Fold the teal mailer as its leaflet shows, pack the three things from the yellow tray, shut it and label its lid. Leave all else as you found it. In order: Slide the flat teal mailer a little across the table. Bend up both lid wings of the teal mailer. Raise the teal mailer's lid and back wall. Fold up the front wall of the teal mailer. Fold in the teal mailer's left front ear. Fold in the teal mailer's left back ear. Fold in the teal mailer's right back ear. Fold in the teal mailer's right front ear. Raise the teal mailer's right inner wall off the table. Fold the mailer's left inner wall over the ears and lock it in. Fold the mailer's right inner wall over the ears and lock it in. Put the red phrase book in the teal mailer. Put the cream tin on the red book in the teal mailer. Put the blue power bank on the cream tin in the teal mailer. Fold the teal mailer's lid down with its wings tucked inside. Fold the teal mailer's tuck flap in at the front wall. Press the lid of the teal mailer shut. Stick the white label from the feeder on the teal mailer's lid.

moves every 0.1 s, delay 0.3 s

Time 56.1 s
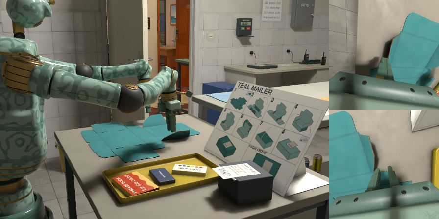C514 R502600576510599504543499410046e472553506 L481601653518593467539462416000e399555659

R444501529
R444501528
R445501529e493500534
R446502529e491502537
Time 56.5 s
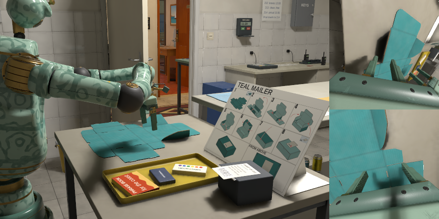C514 R478599585510599505543500410096e471552512 L481601652526580445534439428036e397558659

R454511525e489507532
R466525518e487517523
R480534510e488524512
R492535503e490525502
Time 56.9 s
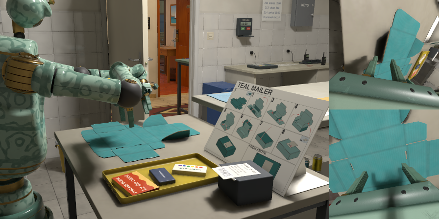C514 R455600597509599505543500410096e468553526 L481601652526580446534440428036e397558659

R499528500e493521498
R499520500
R499513500
R500501500
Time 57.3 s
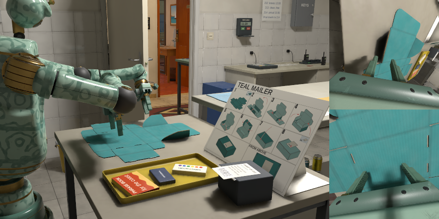C514 R448614601509600504543500410096e463562529 L481601652526580446534440428036e398558659

hold
R499500500500500500500
hold
hold
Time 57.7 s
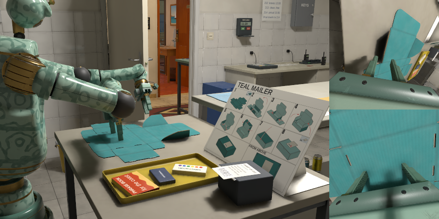C514 R448616601509599505543500410096e463563529 L481601652526580446534440428036e397558659

R500502500 L502510493498500499500
R500503499 L505520486496500498500
R500505499 L506524483495500498500
R500507499 L506522484496500498500
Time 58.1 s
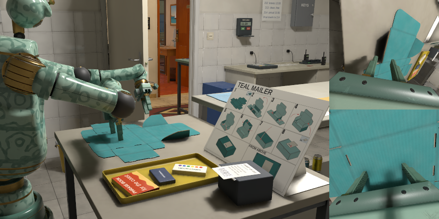C514 R448616601509600504543500410096e463563529 L481601652526580445534439428036e398559658

L504514490
L502505497
hold
L500499501500500500464
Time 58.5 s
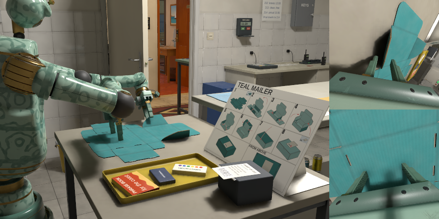C514 R448616601509599505543500410096e463563529 L483611644528575440532434432036e400563653

hold
hold
hold
hold
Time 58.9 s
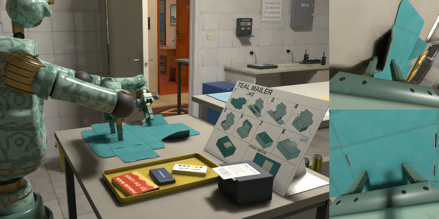C514 R448616601509599504543500410096e463563529 L483611644528575441532434432015e400563653

hold
L497487499501500498500
L493474497503500495500
L485467493504500491500
